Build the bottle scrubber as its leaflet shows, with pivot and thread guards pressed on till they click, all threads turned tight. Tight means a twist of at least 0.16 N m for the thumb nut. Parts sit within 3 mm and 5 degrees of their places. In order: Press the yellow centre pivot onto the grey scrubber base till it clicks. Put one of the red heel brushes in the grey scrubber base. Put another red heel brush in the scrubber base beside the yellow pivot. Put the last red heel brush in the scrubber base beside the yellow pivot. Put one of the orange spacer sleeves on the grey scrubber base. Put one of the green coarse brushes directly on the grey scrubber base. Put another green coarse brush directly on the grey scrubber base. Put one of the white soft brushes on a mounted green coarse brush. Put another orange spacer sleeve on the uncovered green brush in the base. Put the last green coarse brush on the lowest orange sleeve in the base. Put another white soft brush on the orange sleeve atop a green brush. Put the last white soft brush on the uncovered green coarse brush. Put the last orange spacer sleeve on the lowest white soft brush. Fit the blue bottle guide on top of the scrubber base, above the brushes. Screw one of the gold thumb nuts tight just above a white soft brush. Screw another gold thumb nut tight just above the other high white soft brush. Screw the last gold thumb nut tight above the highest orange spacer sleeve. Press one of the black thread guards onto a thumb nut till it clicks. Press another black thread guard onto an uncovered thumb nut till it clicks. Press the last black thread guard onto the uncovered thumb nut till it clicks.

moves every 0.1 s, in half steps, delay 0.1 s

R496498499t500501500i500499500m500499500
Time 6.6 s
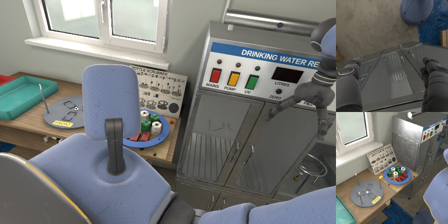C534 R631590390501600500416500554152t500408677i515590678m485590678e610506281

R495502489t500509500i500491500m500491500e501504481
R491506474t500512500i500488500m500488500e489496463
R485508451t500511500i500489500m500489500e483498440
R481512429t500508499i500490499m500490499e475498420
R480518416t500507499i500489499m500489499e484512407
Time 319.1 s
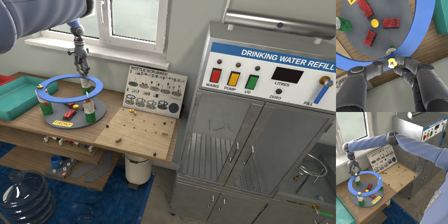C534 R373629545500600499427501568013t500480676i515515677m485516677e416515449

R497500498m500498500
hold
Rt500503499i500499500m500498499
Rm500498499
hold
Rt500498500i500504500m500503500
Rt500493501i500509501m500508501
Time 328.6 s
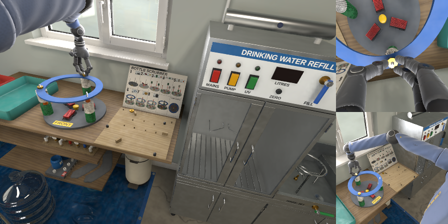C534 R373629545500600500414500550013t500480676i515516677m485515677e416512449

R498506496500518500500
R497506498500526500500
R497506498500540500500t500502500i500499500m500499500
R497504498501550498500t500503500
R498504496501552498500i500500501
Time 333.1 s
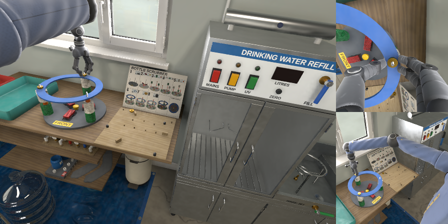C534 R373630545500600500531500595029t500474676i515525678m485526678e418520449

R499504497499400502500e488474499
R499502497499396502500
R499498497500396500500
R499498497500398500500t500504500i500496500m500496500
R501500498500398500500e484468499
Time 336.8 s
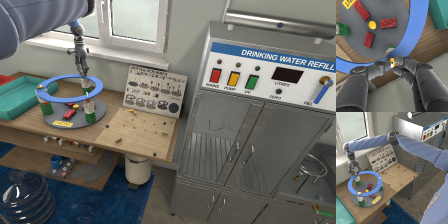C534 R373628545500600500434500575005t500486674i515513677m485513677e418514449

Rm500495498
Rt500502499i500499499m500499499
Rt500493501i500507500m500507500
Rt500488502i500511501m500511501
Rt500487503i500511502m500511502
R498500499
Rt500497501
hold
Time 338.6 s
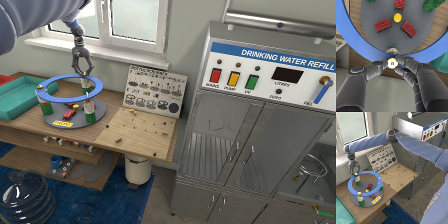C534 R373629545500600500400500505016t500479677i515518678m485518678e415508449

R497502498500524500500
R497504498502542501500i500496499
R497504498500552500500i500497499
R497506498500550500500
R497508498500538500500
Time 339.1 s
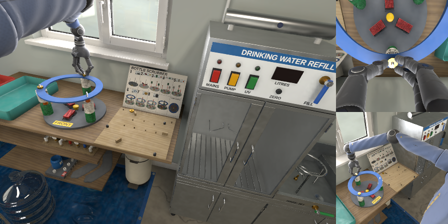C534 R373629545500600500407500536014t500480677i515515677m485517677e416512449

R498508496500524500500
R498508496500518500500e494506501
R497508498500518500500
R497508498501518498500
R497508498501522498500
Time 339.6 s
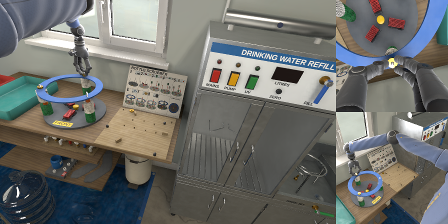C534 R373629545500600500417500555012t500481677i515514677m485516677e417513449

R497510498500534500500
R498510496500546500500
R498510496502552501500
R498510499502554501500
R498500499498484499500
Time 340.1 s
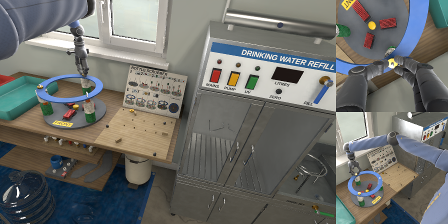C534 R373629544500600500443500582012t500481676i515514677m485517677e418517449

hold
hold
Rt500504499i500499500m500498500
hold
Rt500504499
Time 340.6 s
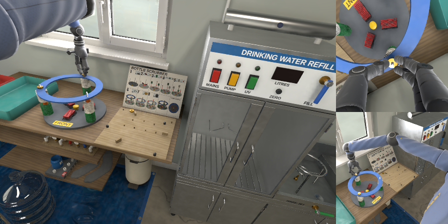C534 R373629545501600499434501575010t500482676i515514677m485516677e417516449

R497500498
Ri500498500
Rt500504499
Rt500505498i500498499m500497499
R499502497i500498499
Rt500500499i500502500m500501500
Rt500492501i500508501m500506500
Rt500488502i500512501m500509501
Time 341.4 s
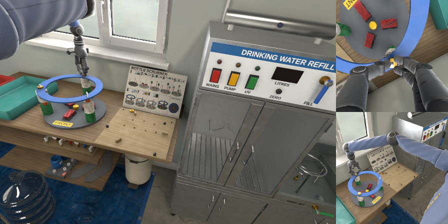C534 R373629545501600499434501575008t500485675i515515677m485516677e417516449

Rt500487502m500509501
Rt500491501
Rt500497500
hold
R497500498500490500500t500505500i500495500m500494500
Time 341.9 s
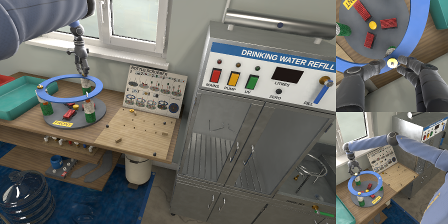C534 R373629544500600499434501575030t500472676i515525678m485525678e417516449

R498502499500452500500i500495500m500494500
R499504497502414501500t500505500
R499504497502400501500t500505500i500495500m500494500
R499502497500408500500t500500501i500495500m500494500e481474499
R497502498498446499500t500499500i500495500m500499500
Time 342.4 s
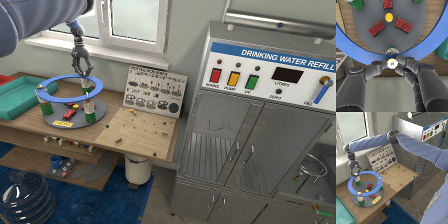C534 R373629545500600500401500513018t500477677i515519678m485518679e416510449

Rt500503499i500499500m500498499
Rt500507497i500499499m500497498
Rt500511496i500497498m500494497
R498500496502506501500t500512496i500494497m500492497
R498502496502524501500t500512496i500493497m500490496
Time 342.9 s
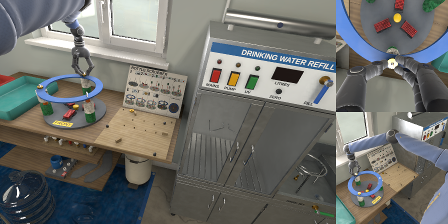C534 R373630545500600500400500508015t500479676i515516677m485517678e416510449

R498502496500542500500t500508498i500496499m500492498
R497506498500552500500t500502500i500501501m500496499
R497510498500554500500m500498500
R498502499500492500500t500501500i500500501m500497499
R499502497500470500500
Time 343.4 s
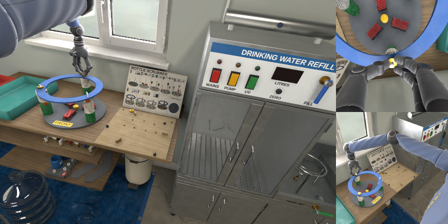C534 R373629545500600500406500533009t500484675i515515677m485515677e417512449

Rt500502500i500497499m500496499
Rt500503499m500496499
Rt500504499i500497499m500495499
hold
R497500498t500504498i500496498m500494498
Rt500505498
R499500497t500506498i500495498m500493498
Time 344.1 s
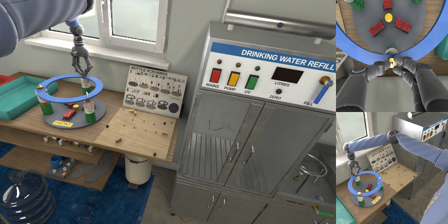C534 R372628545500600500404500529005t500485674i515513677m485513677e417512449

Rt500507498i500494498m500492498
R498500496t500508498m500492497
Rt500508497
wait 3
Rt500506497i500495498m500493497
Rt500499500i500502500m500501499
Rt500491501i500510500m500509500
Rt500488502i500512501m500512501
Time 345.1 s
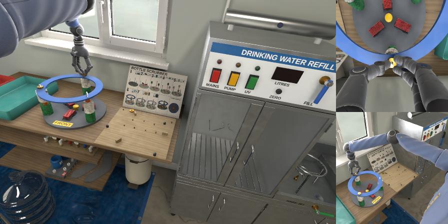C534 R372628545500600500404500529008t500484675i515515677m485515677e417512449

R498500499t500487502
hold
Rt500498500m500502500
hold
R499500497500486500500t500505500i500495500m500494500
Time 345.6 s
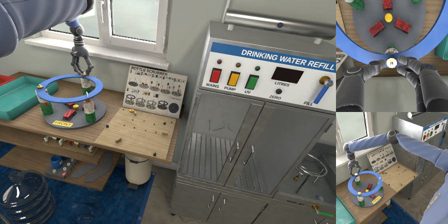C534 R372628545500600500404500529030t500473676i515524678m485525678e417512449

R499504497500460500500m500495500
R499504497500458500500t500504500m500495500
R499502497500478500500t500505500i500495500m500494500
Rt500505500i500495500
R498502496m500495500
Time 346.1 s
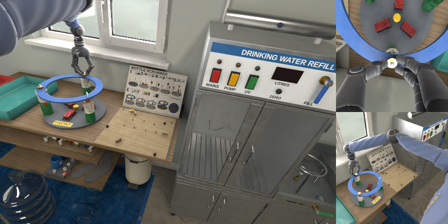C534 R373629545500600500400500506016t500479677i515517678m485517678e416510449

Rt500499500i500495500m500499500
Ri500495500
Ri500499500
Rt500505498m500496498
Rt500508498i500499499m500495498
Ri500498499
Rt500505499i500497499
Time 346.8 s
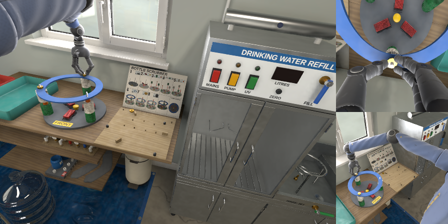C534 R373629545500600500400500506010t500482676i515514678m485515678e416510449

hold
hold
R497504498500512500500t500504499
R497504498500532500500
R498506499500546500500
R498506499500552500500m500496499
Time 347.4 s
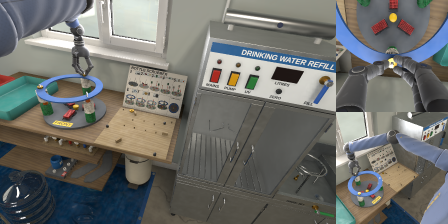C534 R373629545500600500403500526008t500483676i515512677m485515678e417512449

R498508499501554498500m500496499
R500510500501554498500e499518502
R500510500500554500500t500503499i500499499m500495499
R498500499500484500500
Rt500504499i500499499m500493498
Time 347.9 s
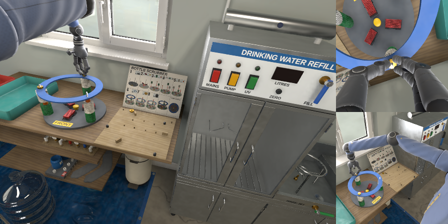C534 R372628544501600500415501553005t500485675i515511677m485514678e417515449

Ri500496499
Rt500505498m500493498
Rt500506498i500495498
Rt500507498
Rt500506498i500496498
Rt500500499i500502499m500499498
Rt500492501i500509501m500507500
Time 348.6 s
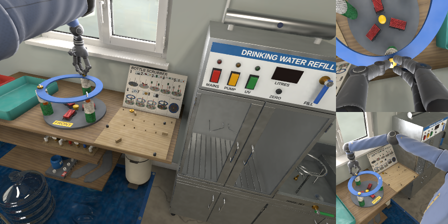C534 R372628545500600500412500547005t500485675i515512677m485514678e417514449

Rt500488501i500513501m500511500
Rt500488502m500512501
Rt500492502m500507501
Rt500498500
hold
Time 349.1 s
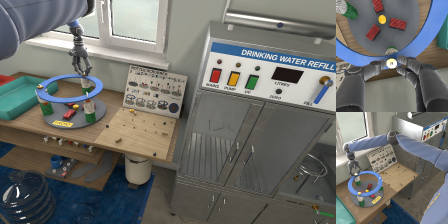C534 R372629544501600500412501547029t500473677i515524678m485525678e417514449

R499500497500492500500t500506500i500495500m500495500
R499502497500468500500t500504500i500495500
R498502499500450500500t500504500m500494500
R497500498500444500500t500505500i500495500m500494500
R498500499500452500500t500500501i500495500m500494500
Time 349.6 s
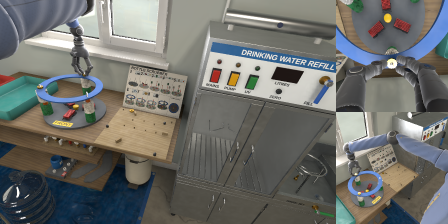C534 R372629544501600500402501522021t500477677i515520678m485520678e416512449

R499500497500476500500t500499500i500495500m500494500
Ri500495500m500494500
Ri500495500m500499499
Ri500495500m500500499
Ri500495500
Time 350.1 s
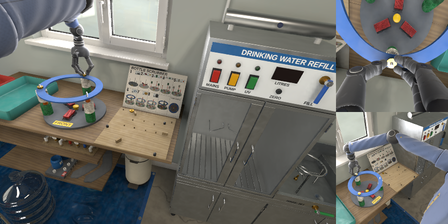C534 R372629545501600500400501506015t500476677i515513678m485515679e416511449

Rt500502499i500499499m500497499
Rt500505498i500497498m500495498
Rm500495499
hold
Rt500502500m500496499
hold
R499502497500508500500
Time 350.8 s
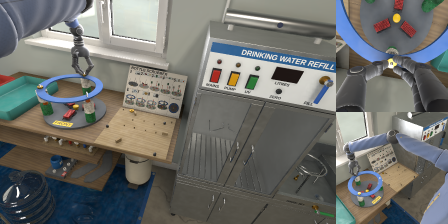C534 R372629544501600500400501506010t500480675i515511677m485514678e416511449

R499504497500528500500t500502500m500496499
R498504499501546498500t500503499i500497499m500495499
R499504497501552498500t500501500i500498500m500496499
R501506498500552500500
R501508498500552500500t500501500
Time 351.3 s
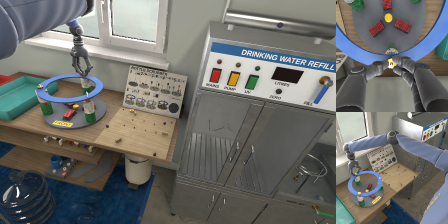C534 R372629544501600500408500539008t500482675i515509677m485514678e417515449

R503508499501554498500e494518501
R503510499501554498500e492514502
R503510499500554500500i500501500m500493498e492508502
R504510501500554500500t500502499i500501500e492506502
R506510499501554498500t500503499i500501500m500492498e494516501
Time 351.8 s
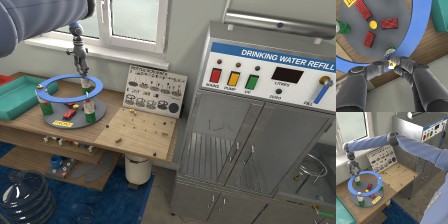C534 R372629544500600500438500578006t500482675i515505676m485516678e417516449

R499500497500488500500t500501500i500503501m500493498
hold
hold
Rm500493498
Rt500501500i500501501m500492498
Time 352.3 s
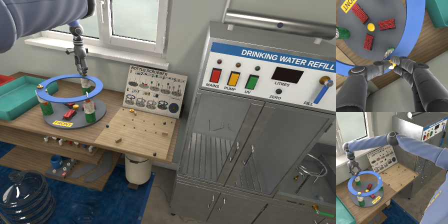C534 R372629544500600500437500578004t500484674i515505676m485515678e417516449

hold
R499500497t500502499i500501500m500491497
Rt500503499i500500499
Rt500503499i500499499m500490496
Rt500504499
R498500496i500498499m500489496
Rt500505498
Rt500506498i500497499m500488496
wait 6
Rt500504498i500499499m500490496
Rt500498500i500508501m500498498
Rt500491502i500517502m500507499
Rt500488503i500519503m500510500
Rt500488502i500516502m500511500
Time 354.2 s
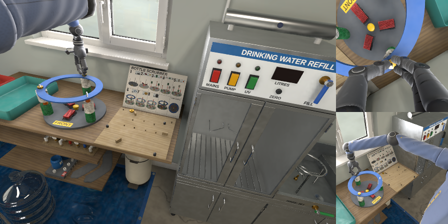C534 R372629544500600500438500578012t500481675i515514677m485517677e418516449

Rt500494501i500508501m500506500
Rt500498500m500502500
Rt500501500
R498500499500484500500
R501502498500454500500
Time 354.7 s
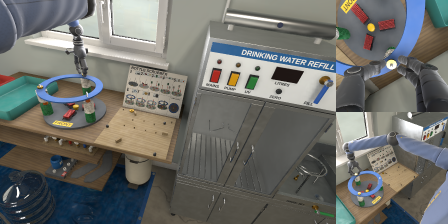C534 R371629544500600500436500577030t500473677i515525678m485525678e417516449

R501504498500434500500t500505500i500495500m500495500
R501502498500428500500
R499502497500428500500t500505500i500494500m500495500
R498502499500428500500t500499500i500494500m500495500e488478499
R498502499500444500500i500495500m500495500
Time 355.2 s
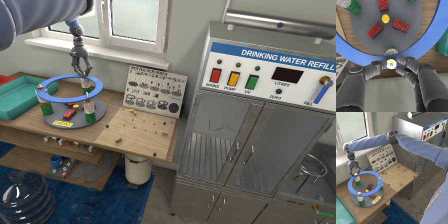C534 R372629544500600500403500524021t500476677i515520678m485520678e416511449

R497502498500474500500i500494500m500495500
Ri500494500m500499500
Ri500494500m500501500
Ri500494500
Rt500502499i500499499m500499499
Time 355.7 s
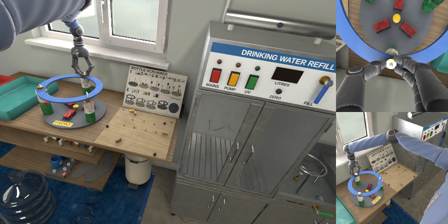C534 R372629544500600500400500506018t500474677i515512679m485518678e415509449

R498500499t500505498i500497498m500496499
Rt500508497i500496497m500494498
Rt500506498i500496498m500496499
Rt500505499
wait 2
Rt500502500i500499500m500499500
Rt500500499i500500501m500501500
Rt500498500i500502500m500502500
Rt500497500i500503500m500503500
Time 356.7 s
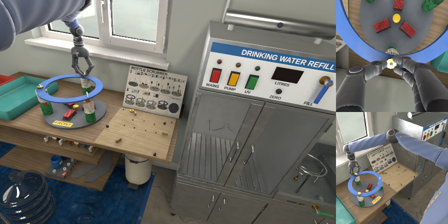C534 R372629544500600500400500506016t500476676i515511678m485516678e415509449

Rt500496500i500505500m500504500
Rt500496500i500505500m500504500
Rt500497500
Rt500499500i500509500m500505500
R499500497t500502500
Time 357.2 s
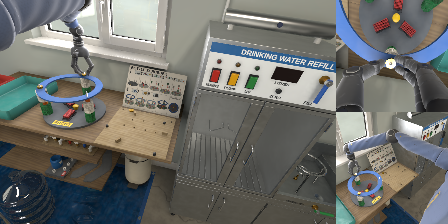C534 R372630544500600500400500506026t500471676i515518677m485521678e415510449

R503500499t500503500i500507500
Rt500504501i500496501m500496501
R500500500t500504501i500496501m500496501
Rt500504500i500496500m500496500
Rt500506500i500494500m500494500
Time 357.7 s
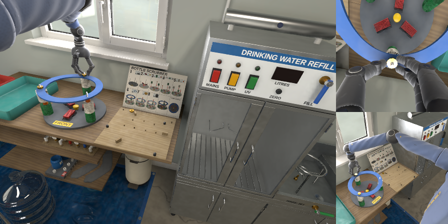C534 R373630545500600500400500506021t500476677i515519678m485520678e415510449

Rt500506500i500494500m500494500
Rt500501500i500498500
Rt500504499i500497499m500498499
Rt500509496i500494497m500495497
Rt500513495i500490496m500492496
Rt500511496i500492497m500494498
R498500496500512500500t500507498i500495498m500496499
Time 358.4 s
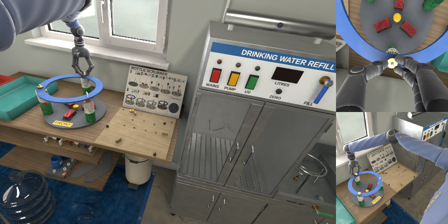C534 R373629545500600500400500506013t500480676i515516678m485515677e415510449

R498502496500532500500t500504499i500497499m500498500
R498506496500548500500
R498508499500552500500t500503499i500498499m500498499
R498510499500552500500m500497499
R498512499501554498500t500502500i500498500m500497499
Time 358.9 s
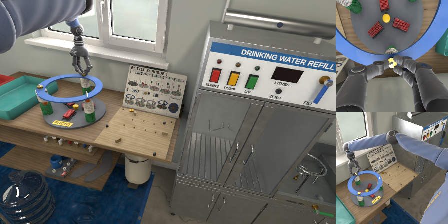C534 R372629544500600500411500545008t500484675i515512677m485516678e416514449

R500500500500480500500
hold
Rt500503499i500498499m500496499
Rt500504499i500497499m500496499
Ri500496499m500495499
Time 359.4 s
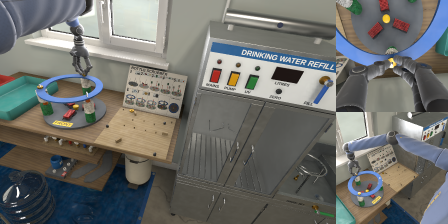C534 R372628545500600499407500536006t500485675i515512677m485514677e416513449

Rt500505498i500495498m500495498
R497500498t500506498i500494498m500494498
Rt500507498m500493498
R499500497
R499500497t500509497i500493497m500492497
Rt500505498i500495498m500495498
Rt500501500i500499500m500499500
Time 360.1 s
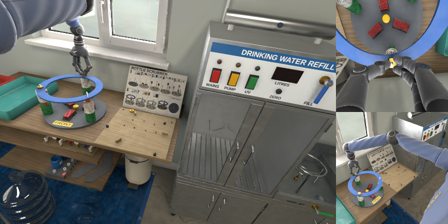C534 R372628545500600500407500537005t500485675i515512678m485514678e416513449

Rt500498500i500501500m500501500
Rt500497500i500503500m500503500
Rt500495500i500504500m500504500
Rt500492500i500509500m500508500
Rt500488501i500510500m500509500
Rt500490501
Rt500496501i500505500
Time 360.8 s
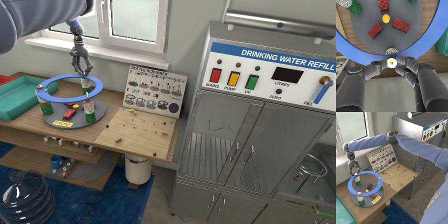C534 R372628545500600499407500537027t500473676i515522678m485523678e416513449

hold
R499500497500486500500t500504500i500496500m500496500
R499504497500454500500t500504500
R499504497500442500500t500504500
R499502497500464500500t500504500i500496500m500496500
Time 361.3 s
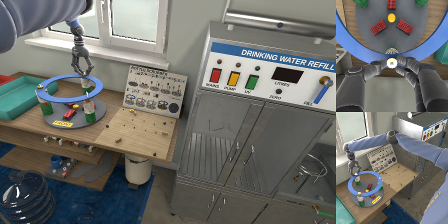C534 R373629545500600500401500510022t500476676i515520678m485521678e416511449

Rt500504500i500496500m500496500
Rt500504500i500496500m500496500
Rt500504500i500496500m500496500
Rt500499500i500496500m500496500
Ri500496500m500501500
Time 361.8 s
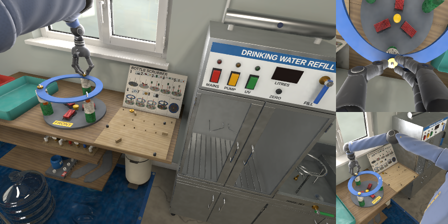C534 R373629545500600499400500506014t500479677i515514678m485516678e416511449

Ri500496500m500501500
Ri500495500
Ri500495500
Ri500494500
Rt500501500i500498499m500499500
Rt500505499i500496498m500496499
Ri500497498m500497499
Rt500501499i500502499m500501499
